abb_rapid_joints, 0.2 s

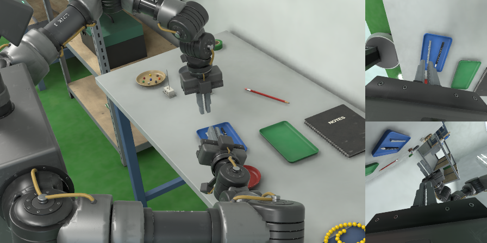R joints 79 21 -121 101 34 -3 -84, 527 98 165, 26 97 0, -89 24 39, 5. L joints 111 27 -123 91 -66 18 -127, 574 260 129, 0 0 -100, 99 -16 0, 8. Torso joints 695. Camera 97 -921 977, 27 78 -57, 91 -40 -11
T_ROB_R: MoveAbsJ [79.0,21.0,-121.1,101.2,33.6,-3.1,-83.5], vmax, fine, tool0;
T_ROB_R: g_MoveTo 5.1;
T_ROB_L: MoveAbsJ [111.1,27.3,-123.1,91.2,-66.4,18.0,-127.2], vmax, fine, tool0;
T_ROB_L: g_MoveTo 7.7;
Set_torso [694.8];

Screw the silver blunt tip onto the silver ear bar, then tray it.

T_ROB_R: g_MoveTo 4.9;
T_ROB_L: MoveAbsJ [109.0,27.6,-123.7,90.0,-65.2,16.6,-126.9], vmax, fine, tool0;
T_ROB_L: g_MoveTo 16.0;
